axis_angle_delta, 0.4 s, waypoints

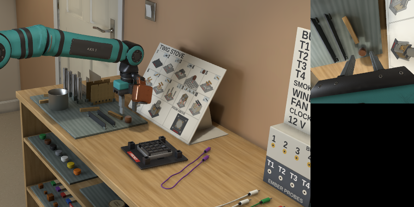R 701 -129 64, 0 0 -100, 94 -33 0, 44. Base. Camera -669 -1295 795, 74 56 -36, 62 -79 4

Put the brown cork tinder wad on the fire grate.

position: 0.0 -0.1 -3.9
base: 0.0 0.0 0.0
